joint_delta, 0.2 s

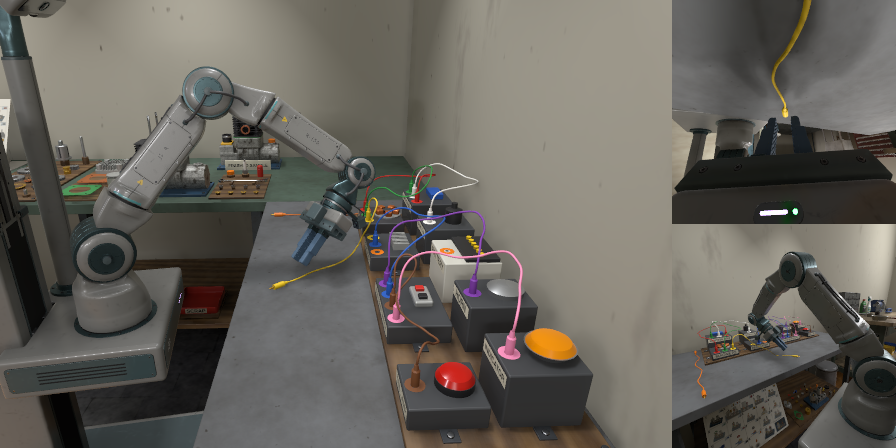R joints -20 35 -21 94 -10 93 -28, 463 -33 52, -62 -34 -71, 49 -87 0, 19. Torso joints 344. Camera 366 -942 495, 17 91 -37, 98 -19 0

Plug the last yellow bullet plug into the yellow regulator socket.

R503473495572488452503499
